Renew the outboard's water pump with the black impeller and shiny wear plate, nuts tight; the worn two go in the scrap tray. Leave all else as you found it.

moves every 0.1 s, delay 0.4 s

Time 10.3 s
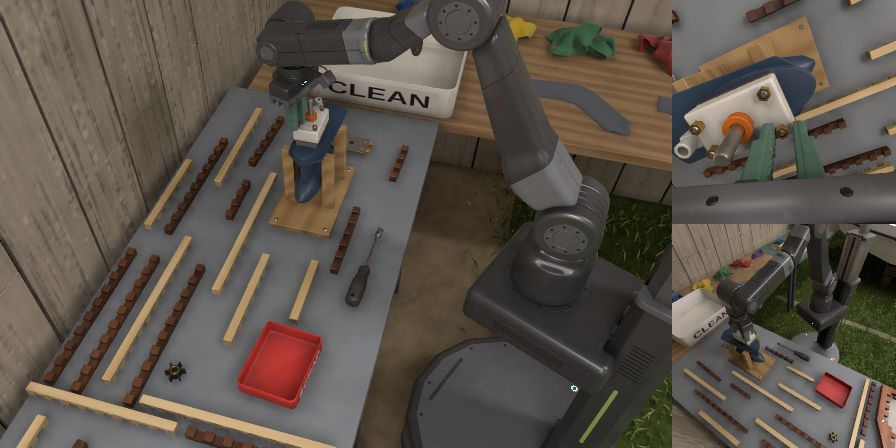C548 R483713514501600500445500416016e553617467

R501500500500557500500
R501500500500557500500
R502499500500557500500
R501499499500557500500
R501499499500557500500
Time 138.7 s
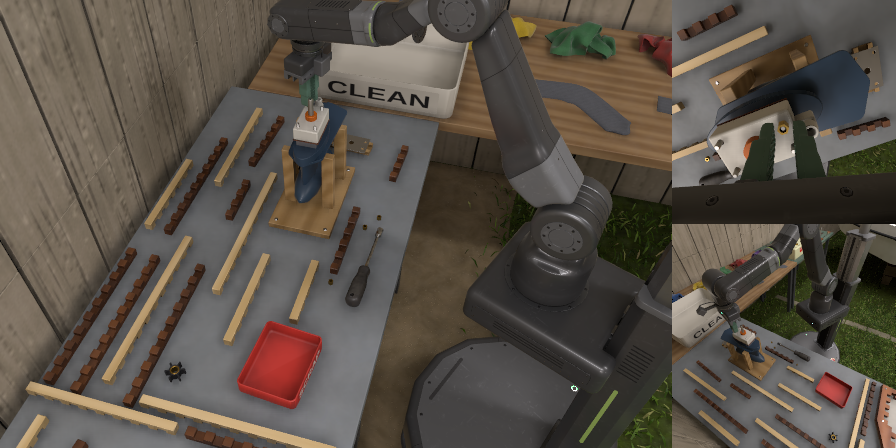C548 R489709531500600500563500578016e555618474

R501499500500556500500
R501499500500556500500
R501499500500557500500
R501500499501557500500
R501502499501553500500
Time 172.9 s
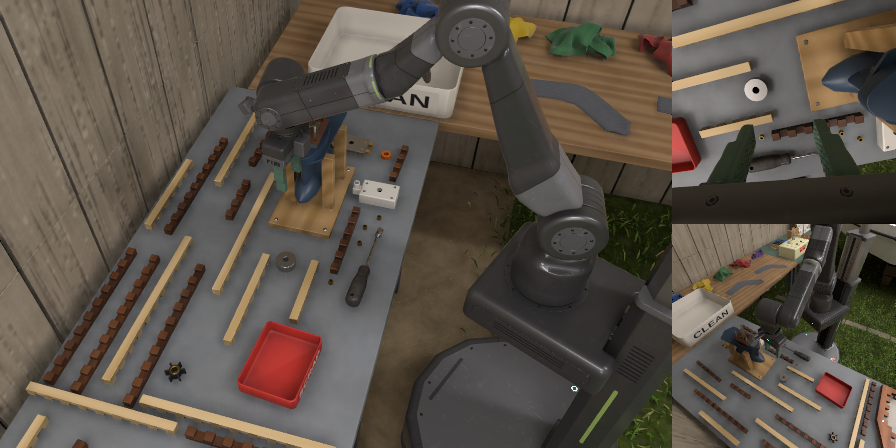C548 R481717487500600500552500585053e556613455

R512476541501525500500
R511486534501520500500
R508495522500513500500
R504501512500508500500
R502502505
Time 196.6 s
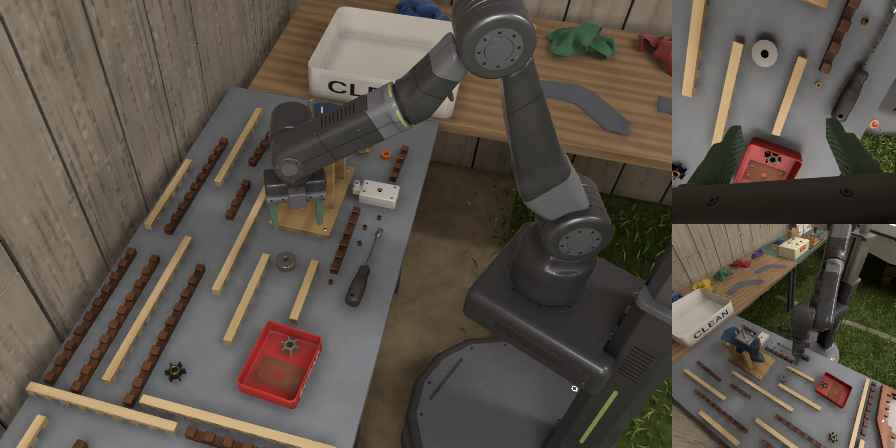C548 R487723462500600499600500503075e560610444

R519471552501527499500
R519473553501528499500
R520476554501528500500
R520480555500528500500
R521487556500528500500
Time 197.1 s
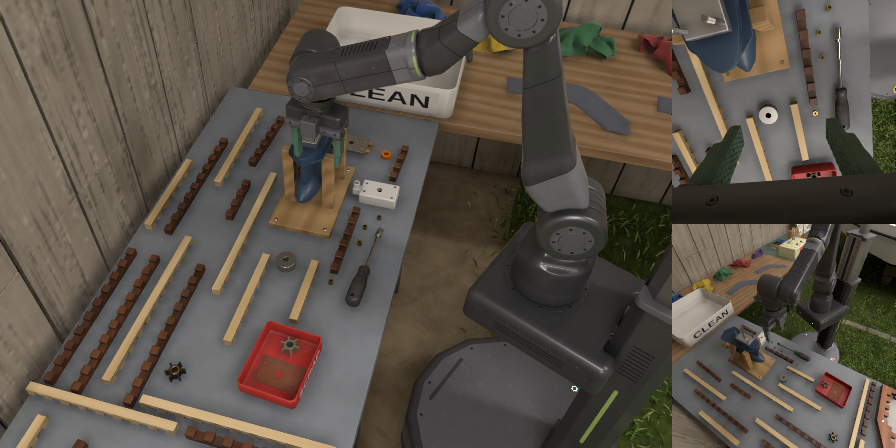C548 R497707491500600500588500452075e570606453

R521496557501528500500
R521507557501528499500
R520515556500528499500
R519521555500528500500
R519524553501527500500
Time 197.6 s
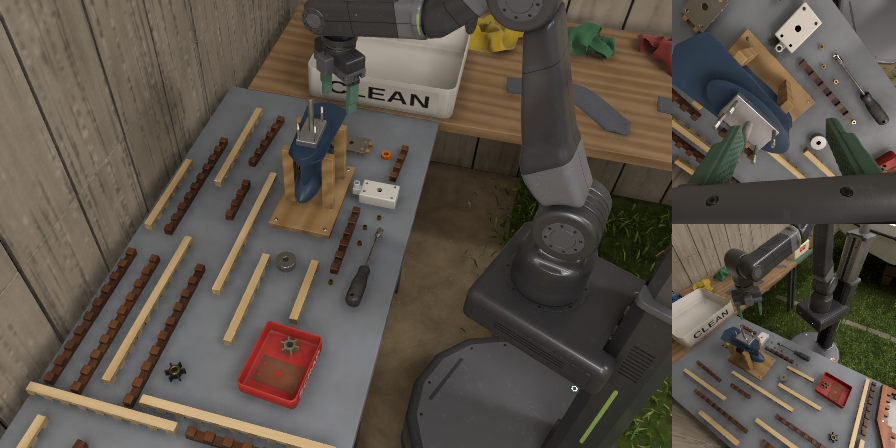C548 R507698522500600500550500413075e572607465

R519529550501527500500
R517535546501527500500
R514543538501523500500
R510551529501518500500
R506557515501510500500
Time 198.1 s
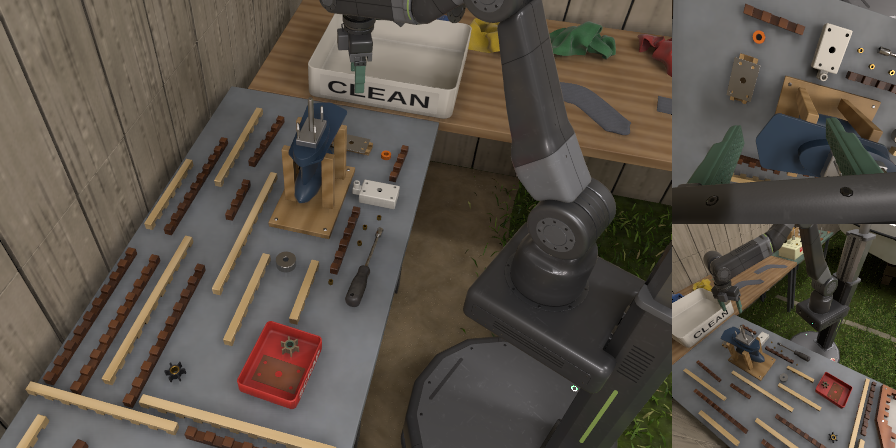C548 R517709550500600499503499400075e568613480

R503559505501504500500
R500557500
R500551498501501500500
R500538498
R500524499
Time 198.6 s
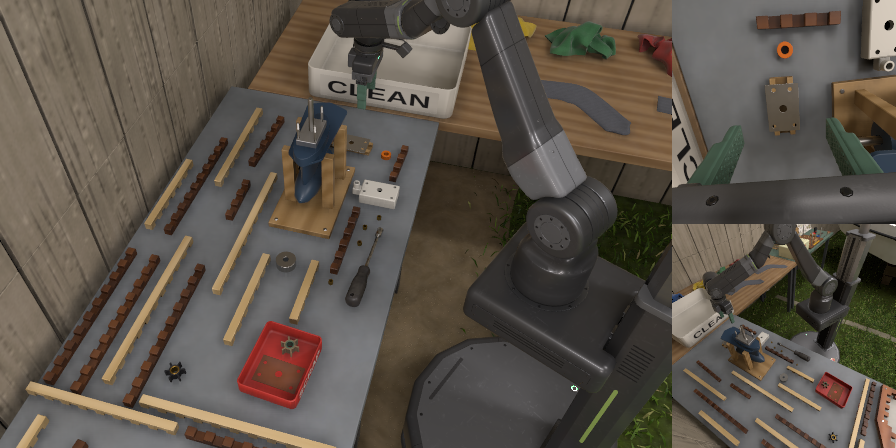C548 R522739566500600499469500405075e560629499

R500511499
hold
hold
hold
R501499499
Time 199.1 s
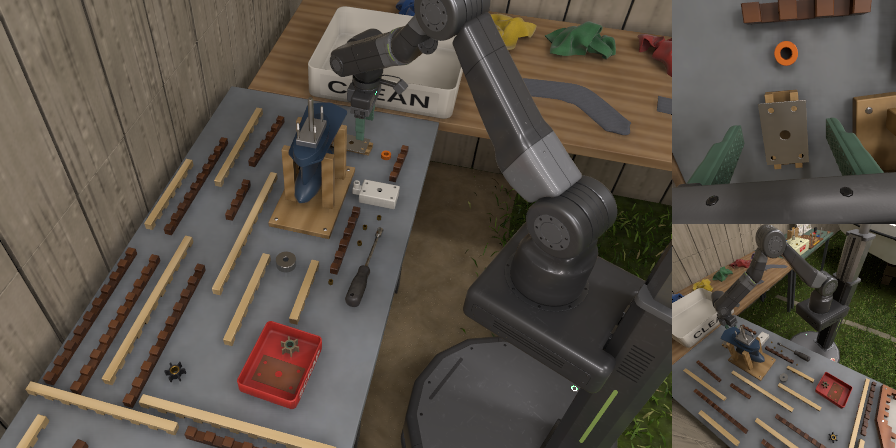C548 R522758566500600500469500405075e555637505

hold
R501501500
R501506500
R501511500500501500500
R501515501
R502518501
R501519500
R501517499
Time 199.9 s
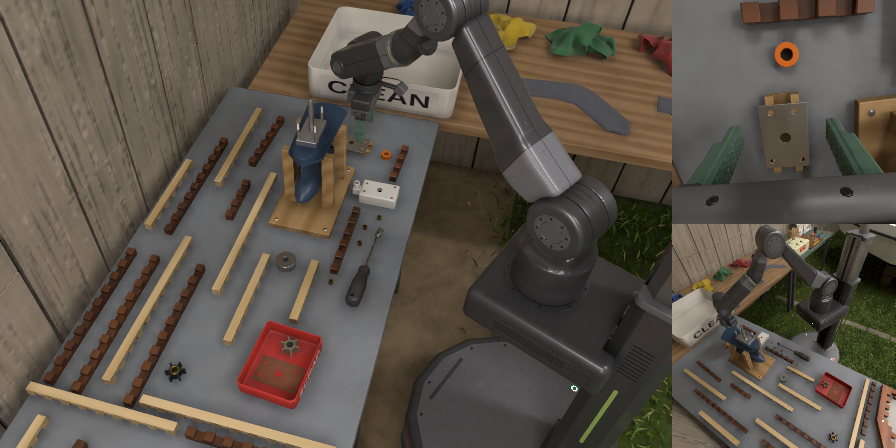C548 R522760566500600500468500405075e554639506

R500512499
R500508499
R500506499
R501503499
hold
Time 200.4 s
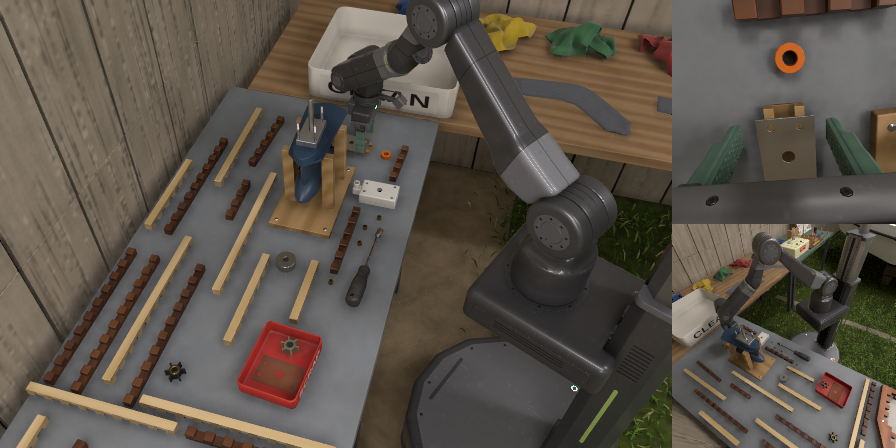C548 R523769567500600500468500405075e552644509

hold
hold
hold
hold
R499499499
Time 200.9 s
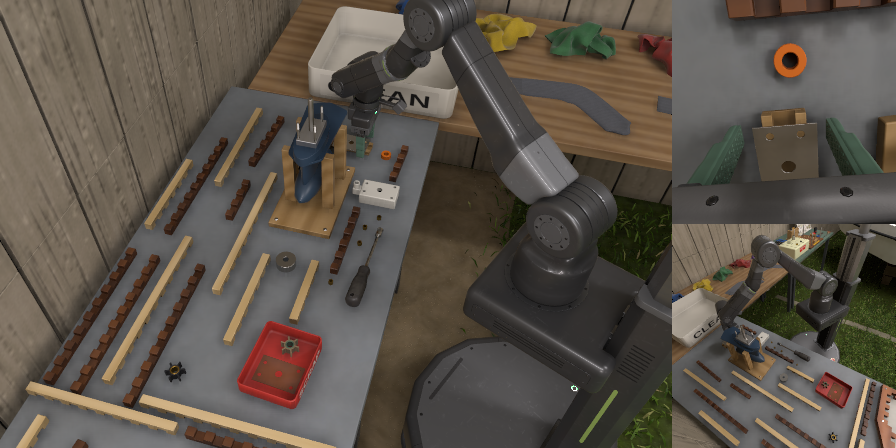C548 R523772567500600500468500405075e551646510

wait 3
R501499499500500500460
R501499499500500500460
R500499499500500500460
hold
R500500499500500500460
R501500499500500500490
R501500499500500500490
R501500499500500500490
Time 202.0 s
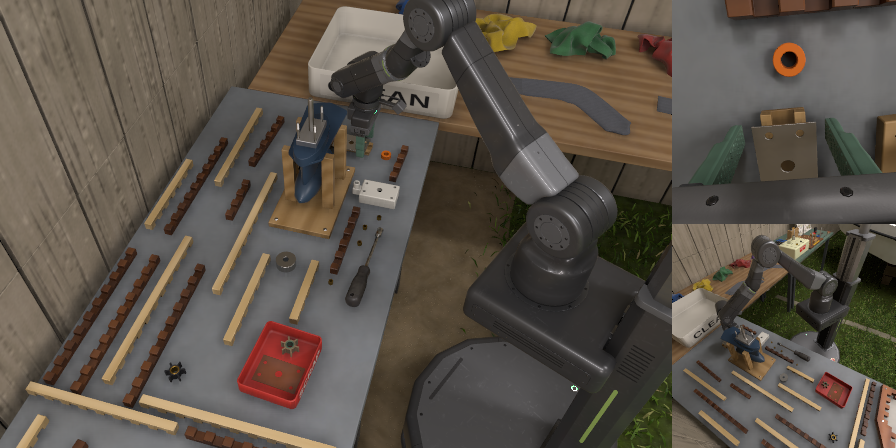C548 R522772567500600500468500405058e551646510

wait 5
R500498499
R500497499
R500495500
R500492500
R500489499
R501485499
R501479499
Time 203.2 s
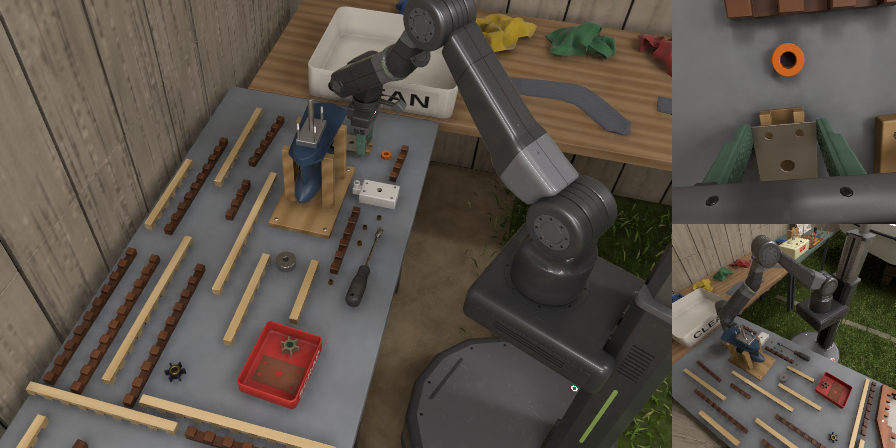C548 R523771567501600500468500405058e551645510

R500471499500499500500
R500458499500498500500
R500446500500498500500
R500440499500498500500
R500439499500498500500
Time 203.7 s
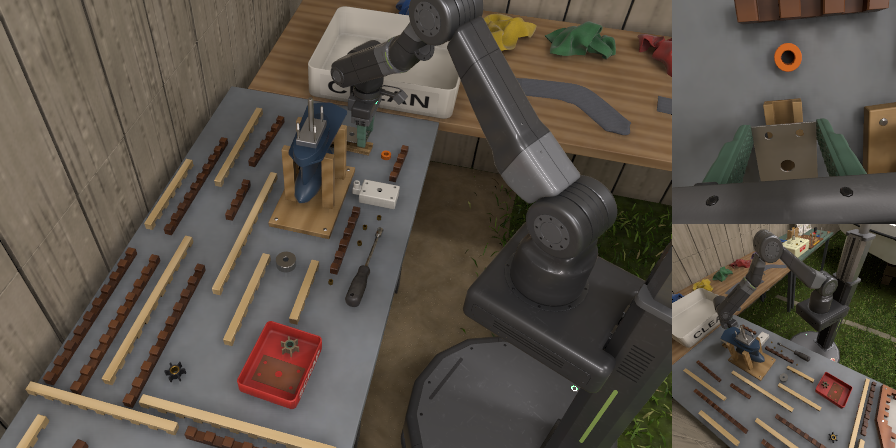C548 R523762567500600500468500405058e554639506

R498438497500497500500
R495439492500494500500
R487444483500479500500
R479450475500464500500
R473456468500458500500
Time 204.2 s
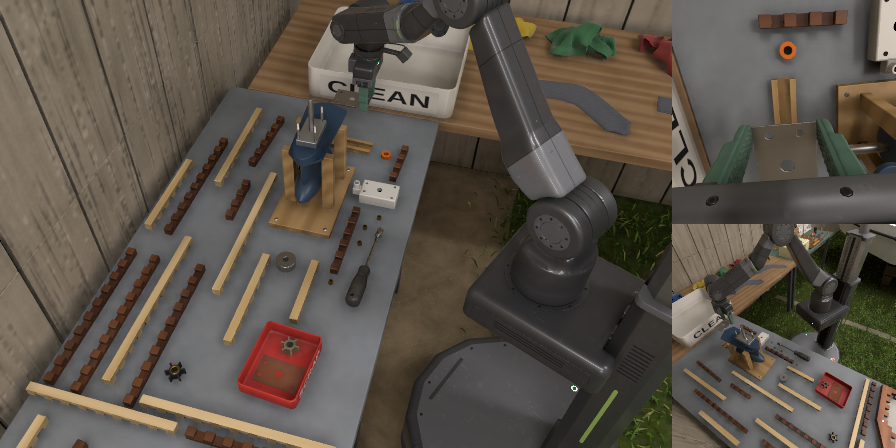C548 R522730566500600500473500404058e562625496

R470461463499457500500
R468465460499457500500
R467469459500458500500
R468473461500460501500
R471478466499464501500
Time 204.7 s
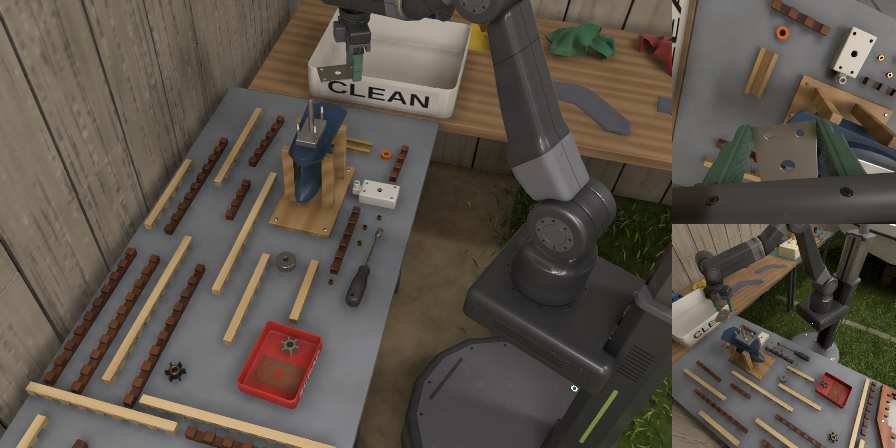C548 R512705554500600500527500404058e565617485

R480489476499471500500
R489501485500478500500
R495510493500482500500
R498514496500485500500
R500513498500491500500
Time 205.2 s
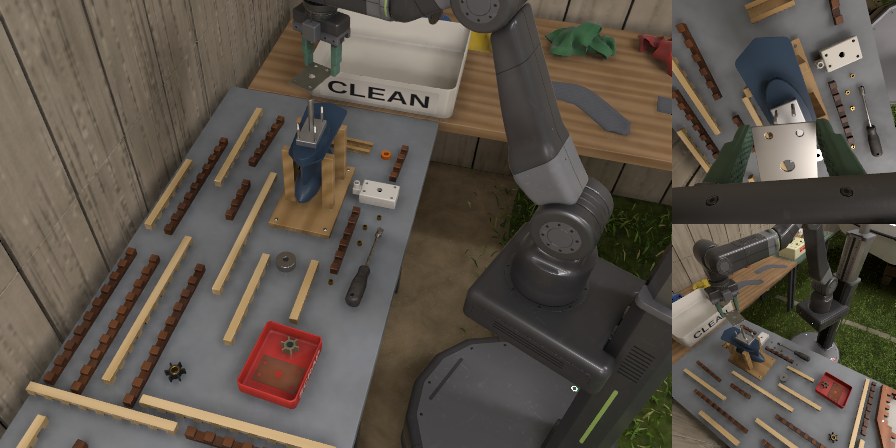C548 R494690533500600500588500453058e562614472

R501508499
R501503500
hold
hold
hold
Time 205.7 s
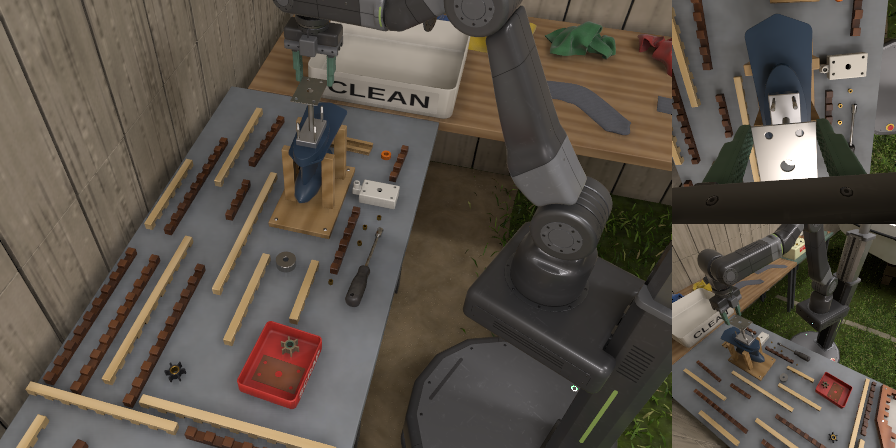C548 R492696530501600500596500474058e560614471

hold
hold
hold
R502499500
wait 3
R501506499
R501513499
R501516499
R501516499
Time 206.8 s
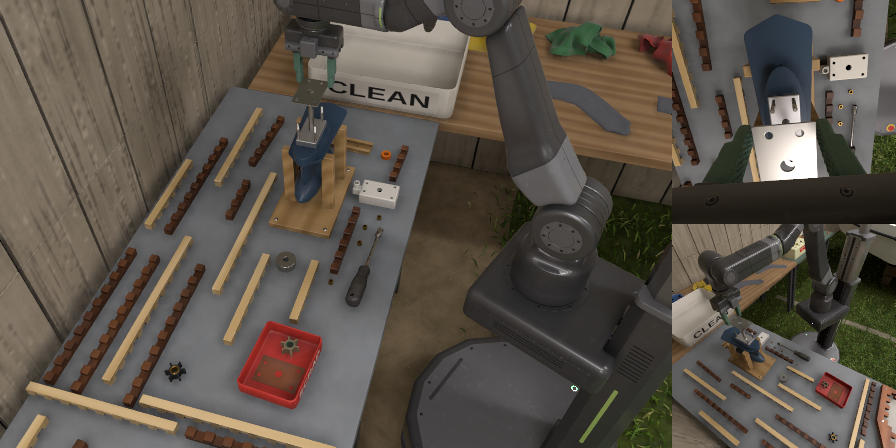C548 R493697531500600500596500473058e560614472

R501520499
R501522499
R501519500
R501512500
R501506499
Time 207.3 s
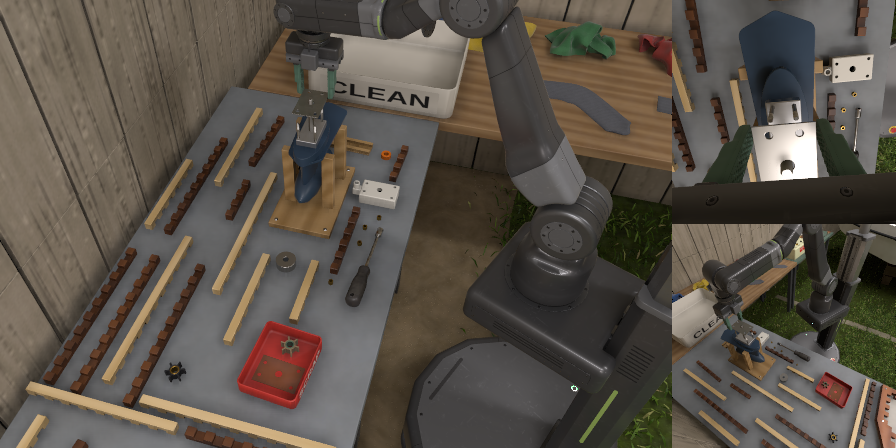C548 R493706530500600500596500473058e558616473

hold
hold
hold
R501508500
R501517500
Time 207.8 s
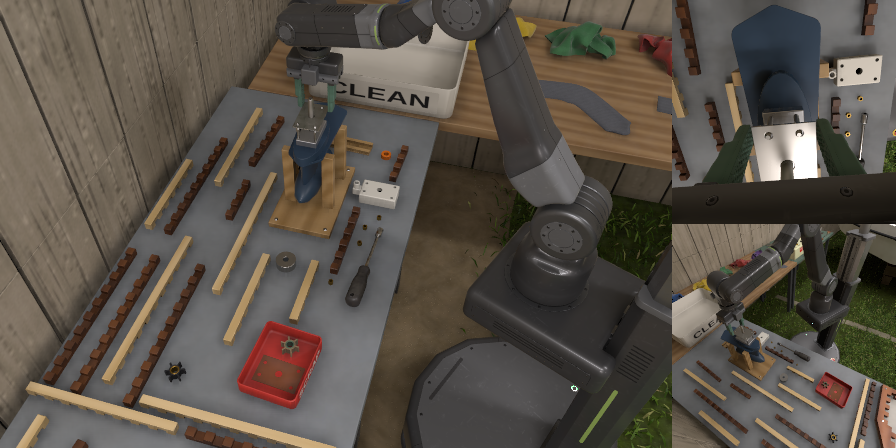C548 R493713530500600500596500473058e556617474

R501518500
R501514499
R501509499
R501505500
hold
hold
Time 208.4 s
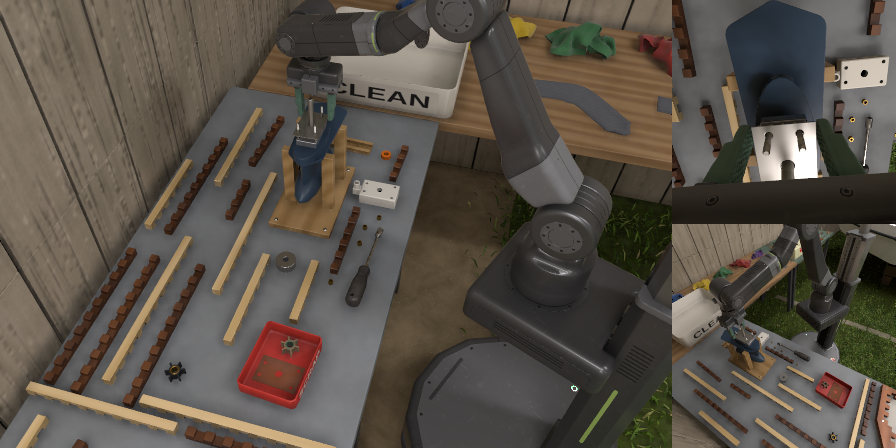C548 R493720530501600500596500473058e554619475

R501499499
hold
R501499499500500500512
hold
hold
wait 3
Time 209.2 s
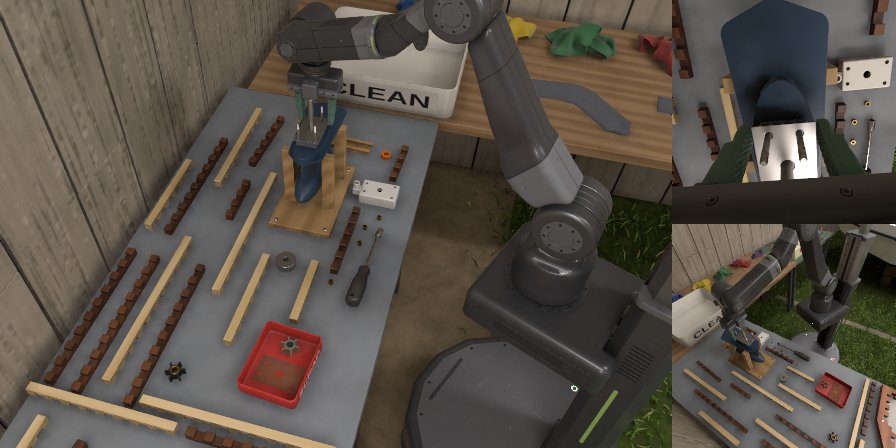C548 R493722530500600500596500473059e554620475

R501495500
R501489500
R501482500
R501476499
R501468499
R500462498500499500484
R497461493500495500500
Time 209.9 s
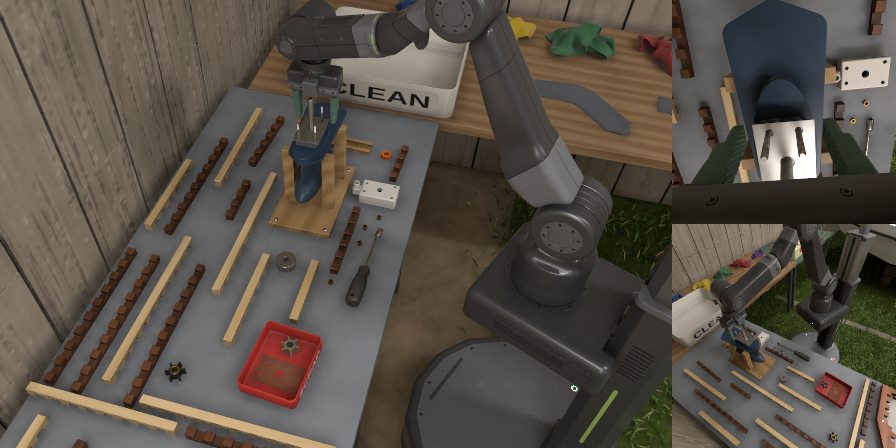C548 R493719530501600500596500473070e555618475

R493465485500490500500
R485477470500486500500
R478491456499485500500
R474505448499485500500
R473514447500485500500
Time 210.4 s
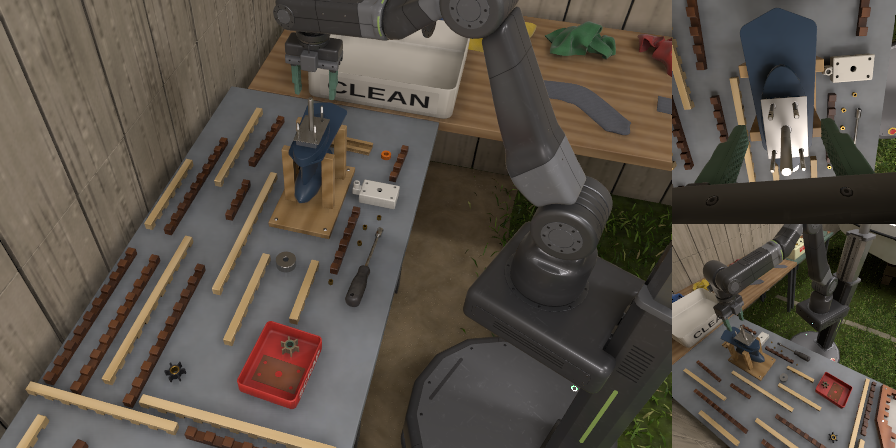C548 R492700528500600500598500478054e560614470

R474521448500484500500
R475526449500484501500
R475528450500485501500
R475527450499485500500
R475528450499484500500
